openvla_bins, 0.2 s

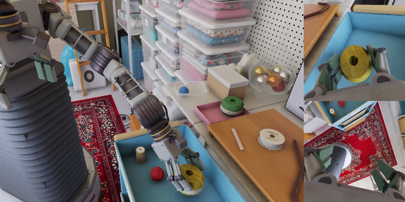R -283 -21 524, 0 83 56, -42 51 -75, 112. L 114 225 688, 53 84 12, -58 46 -68, 76. Camera 620, 0 -83 -56

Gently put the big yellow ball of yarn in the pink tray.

128 128 128 128 128 128 255 135 95 127 127 128 128 171
